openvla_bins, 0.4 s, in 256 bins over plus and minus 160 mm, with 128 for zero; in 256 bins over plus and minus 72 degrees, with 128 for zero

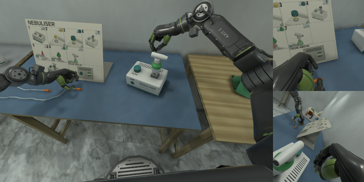R 93 -209 557, -25 50 83, -93 -36 -6, 0, tips 16 42 122, 23 55 125, 6 55 124, -10 40 64, -21 39 57. L -313 -34 591, 54 54 64, -9 80 -60, 16, tips 16 -25 105, 17 -68 106, 6 -44 74, -10 -40 65, -21 -39 59. Base. Camera 491, 0 -62 -78

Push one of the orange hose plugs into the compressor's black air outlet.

129 137 144 129 130 133 8 128 130 127 128 126 128 128 126 128 128 128 128 128 128 128 121 136 142 129 129 128 54 128 128 128 128 128 128 128 128 128 128 128 128 128 128 128 128 128 128
